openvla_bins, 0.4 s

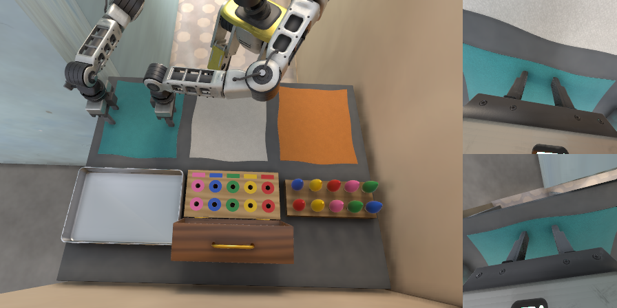R -415 -139 871, -3 37 93, 3 -93 37, 48. L -209 -131 873, -3 37 93, -3 93 -37, 48. Base. Camera 1561, 2 -37 -93

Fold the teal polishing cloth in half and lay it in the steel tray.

128 128 128 128 127 128 87 128 128 128 128 128 128 103 128 128 128
